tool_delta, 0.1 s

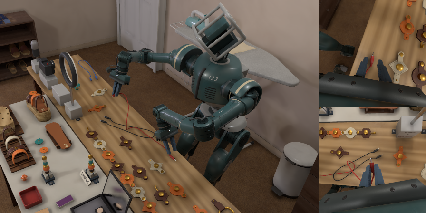R -191 1039 1535, -24 93 -28, -76 -1 65, 10. L 120 1161 1229, 32 87 -39, -77 0 -64, 28. Base. Camera 1211, 3 59 81, 100 -5 0

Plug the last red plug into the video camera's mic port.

R500500500500500500490 L487501519502500497500 B500500500
